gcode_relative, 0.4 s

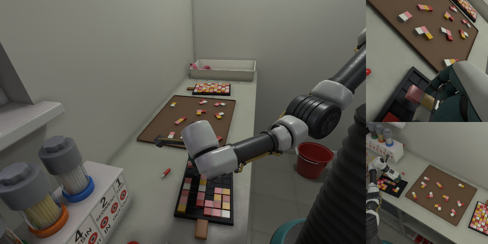R 548 -301 58, 0 -2 -100, -46 -89 2, 27, tips 15 18 124, 15 74 125, 6 45 62, -10 42 56, -22 41 51. Base. Camera 732 131 526, -27 -80 -53, -93 36 -7

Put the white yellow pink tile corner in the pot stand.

G91 G1 X0.2 Y0.4 Z0.1 A0.0 B0.0 C0.0 S11.7
M100 (base) 39.5 53.1 -4.3
